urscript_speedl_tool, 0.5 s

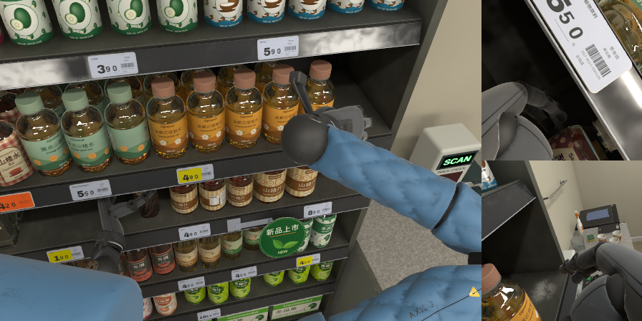R 176 500 616, -14 60 79, 99 2 16, 96, tips 17 -13 122, 29 106 124, 6 107 125, -18 107 121. L -233 737 651, 63 -15 76, 77 0 -64, 74, tips 17 -1 124, 28 -92 125, 6 -93 125, -17 -92 121. Camera 858, 1 71 70, 100 -2 0

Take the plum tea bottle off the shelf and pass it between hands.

speedl(in_tool([0.000, 0.000, -0.001, 0.00, 0.00, 0.00]), a=5) # right
rq_move(0) # right
set_thumb([0.000, 0.000, 0.000]) # right
set_index([0.000, 0.000, 0.000]) # right
set_middle([0.000, 0.000, 0.000]) # right
set_ring([0.000, 0.000, 0.000]) # right
speedl(in_tool([0.001, 0.001, 0.035, 0.00, 0.00, 0.00]), a=5) # left
rq_move(95) # left
set_thumb([0.000, -0.010, -0.001]) # left
set_index([-0.001, 0.016, 0.000]) # left
set_middle([0.000, 0.018, 0.000]) # left
set_ring([0.001, 0.013, 0.000]) # left
